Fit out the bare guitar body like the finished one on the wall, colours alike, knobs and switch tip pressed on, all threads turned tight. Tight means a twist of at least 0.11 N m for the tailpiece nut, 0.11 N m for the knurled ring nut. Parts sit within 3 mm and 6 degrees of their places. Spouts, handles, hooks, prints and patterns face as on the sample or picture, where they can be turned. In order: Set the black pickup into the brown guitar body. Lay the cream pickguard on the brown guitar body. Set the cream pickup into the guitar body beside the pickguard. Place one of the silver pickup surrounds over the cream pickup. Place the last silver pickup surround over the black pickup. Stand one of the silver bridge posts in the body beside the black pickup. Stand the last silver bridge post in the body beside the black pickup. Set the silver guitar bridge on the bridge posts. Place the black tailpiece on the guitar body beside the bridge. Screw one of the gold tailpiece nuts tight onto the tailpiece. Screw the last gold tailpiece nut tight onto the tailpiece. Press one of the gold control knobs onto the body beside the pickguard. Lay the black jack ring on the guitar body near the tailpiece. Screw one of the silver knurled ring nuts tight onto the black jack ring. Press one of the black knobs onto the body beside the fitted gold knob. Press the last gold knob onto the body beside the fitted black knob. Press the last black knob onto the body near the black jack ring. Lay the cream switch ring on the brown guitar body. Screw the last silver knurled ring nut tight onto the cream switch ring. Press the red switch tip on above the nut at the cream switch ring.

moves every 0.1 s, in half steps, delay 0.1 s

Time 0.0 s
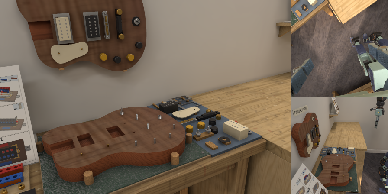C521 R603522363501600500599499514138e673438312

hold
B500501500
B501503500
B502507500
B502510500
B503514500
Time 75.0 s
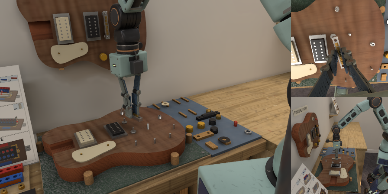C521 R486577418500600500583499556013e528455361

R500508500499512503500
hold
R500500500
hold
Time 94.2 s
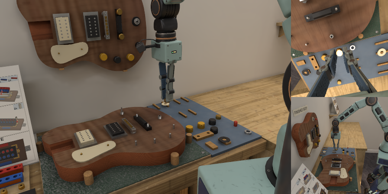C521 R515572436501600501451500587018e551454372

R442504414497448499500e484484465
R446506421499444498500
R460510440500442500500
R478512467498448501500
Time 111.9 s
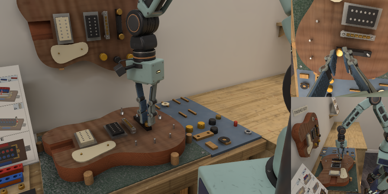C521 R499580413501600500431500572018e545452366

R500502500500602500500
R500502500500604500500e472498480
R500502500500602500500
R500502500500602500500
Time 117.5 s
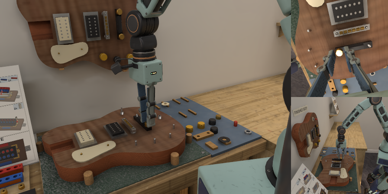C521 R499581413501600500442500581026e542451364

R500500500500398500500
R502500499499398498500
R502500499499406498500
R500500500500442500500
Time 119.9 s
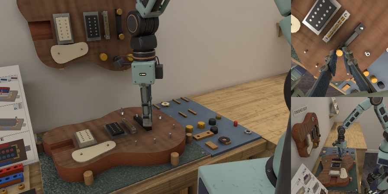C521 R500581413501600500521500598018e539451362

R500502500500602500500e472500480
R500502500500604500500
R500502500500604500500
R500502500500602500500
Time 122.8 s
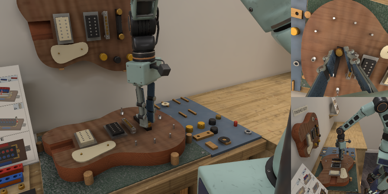C521 R499581413501600500451500413026e515456346

R500500500500398500500
R500500500500398500500
R502500499500398500500
R500500500500396500500
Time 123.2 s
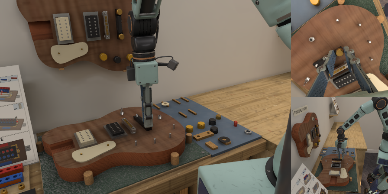C521 R499581413501600500525500403026e521453350

R500500500499398498500
R500500500499398498500e518496512
R500500500500398500500
R500500500498398501500
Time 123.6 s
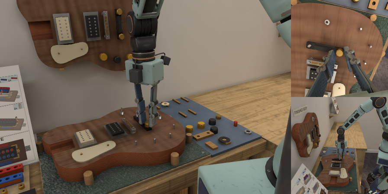C521 R499581413501600500586499449026e526452353

R500500500498398501500
R500500500500396500500
R500500500500398500500
R500500500499400498500
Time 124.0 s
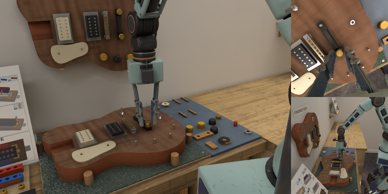C521 R499581413501600500597499525026e531451357

R500500500499398498500
R500500500500398500500
R500498500500398500500
R500500500500398500500
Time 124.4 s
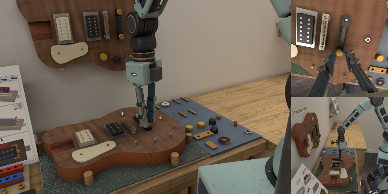C521 R499581413501600500552499585026e536451360

R500500500500400500500
R500500500500398500500e516502513
R500500500500398500500
R500500500499398498500
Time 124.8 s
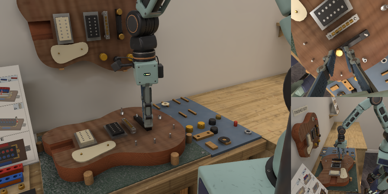C521 R499581413501600501477500597026e541451363

R502500499499400498500
R500502500498398501500
R500502500498398501500
R500500500500396500500
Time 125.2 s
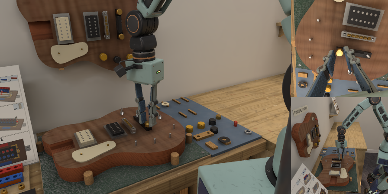C521 R499581413501600500416501554026e545452367

R500498500500420500500
R500500500500462500500
hold
hold
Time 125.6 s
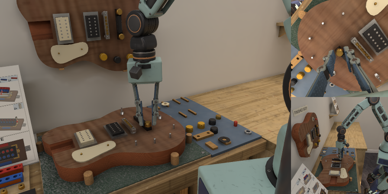C521 R500581413501600500400501501026e549453370

R500500500500500500484
hold
hold
hold
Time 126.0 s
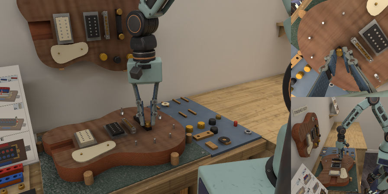C521 R500581413501600500400501500018e549453370

hold
hold
R500500500500524500500
R500500500500566500500
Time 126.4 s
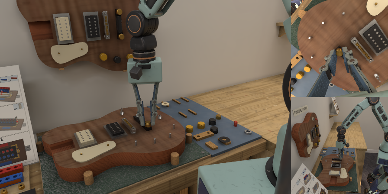C521 R500581413501600500400501503018e549453370

R500500500500594500500
R500500500500602500500
R500500500500604500500
R500500500500602500500e471496479
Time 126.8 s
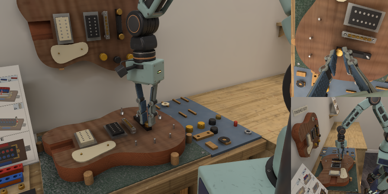C521 R500581413501600500425501566018e545452367

R500500500502602499500
R500500500502602499500
R500500500500602500500
R500500500500604500500
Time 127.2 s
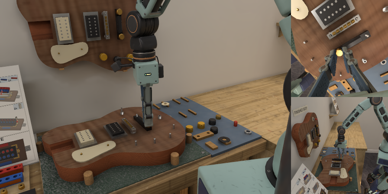C521 R500581413501600500493500600018e540451363

R500500500500604500500
R500500500500600500500
R498500501500604500500
R498500501500604500500
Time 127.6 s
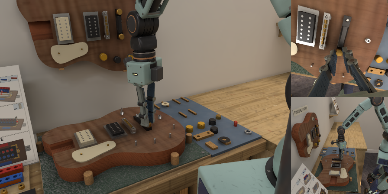C521 R500581413501600500565500576018e535451360

R498500501502602499500
R500500500502604499500
R500500500501602502500
R500500500501602502500
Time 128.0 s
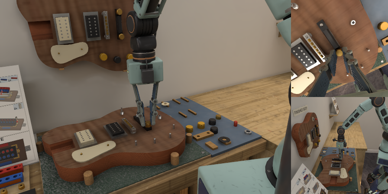C521 R499581413501600500600499508018e531452357

R500500500500604500500
R500500500500604500500
R500500500502602499500e469506480
R500500500502602499500
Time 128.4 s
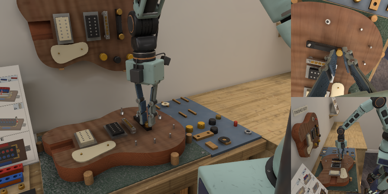C521 R499581413501600500577500436018e526452354

R500500500500606500500
R501502502500604500500
R500502500500604500500
R500500500502604499500
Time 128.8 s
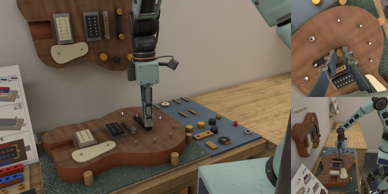C521 R499581413501600500509500400019e520454350

R500500500502580499500
R500500500501540502500
R500500500500510500500
hold
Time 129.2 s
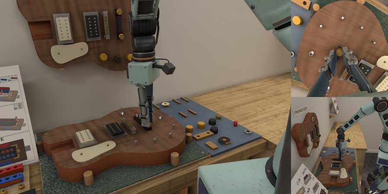C521 R499581413501600500464500407018e516455347

hold
R500500500500520500500
R500500500500538500500
R500500500500528500500
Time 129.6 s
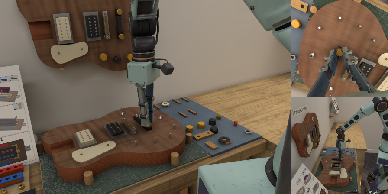C521 R499581413501600500454500411018e515456347

hold
hold
R500500500500500500512
hold
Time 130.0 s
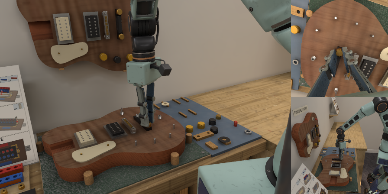C521 R499581413501600500447501415018e514456346

hold
hold
R500498500
R500488500500498500500
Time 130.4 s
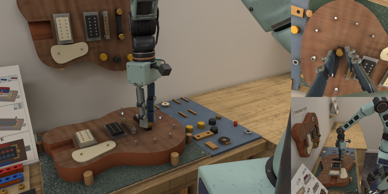C521 R499581413501600500447501415030e514456346

R503476501500490500500
R516476509500466500500
R534480518500440500500
R561484533500430500500
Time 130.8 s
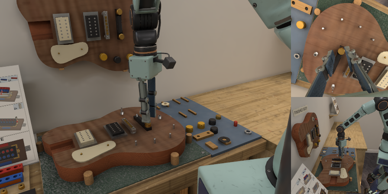C521 R502576414501600500463501407030e517454346

R584488545500430500500
R597494550500432500500
R598498552500434500500
R598500552500428500500e540504545
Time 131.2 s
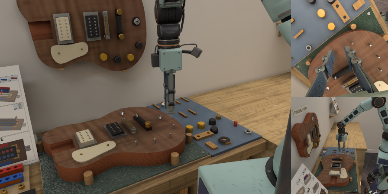C521 R520574424501600500514500401030e527451353

R596500553500424500500
R595502551500426500500
R598502552502426499500
R596510549502424499500
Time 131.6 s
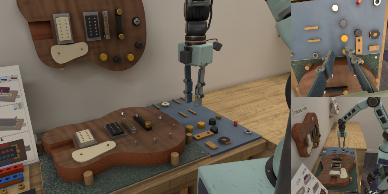C521 R541575435500600500564500423030e537452363

R590518548501422497500
R577528542499420498500
R560536532500420500500
R543546524502422499500
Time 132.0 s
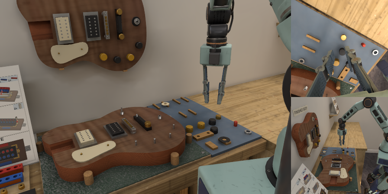C521 R560579445500600499596500473030e548456374

R526548514502430499500
R512540507502450499500
R504530502503472501500
R500516500500488500500
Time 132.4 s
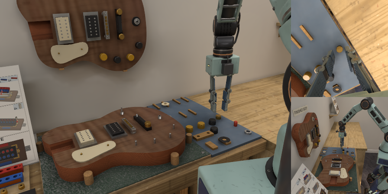C521 R565589448500600500599500517030e555461381

hold
hold
hold
R500510500
R500520500
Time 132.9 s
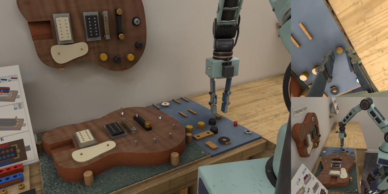C521 R565590448501600499598500520030e555462382

R500522500
R500516500
R500508500
hold
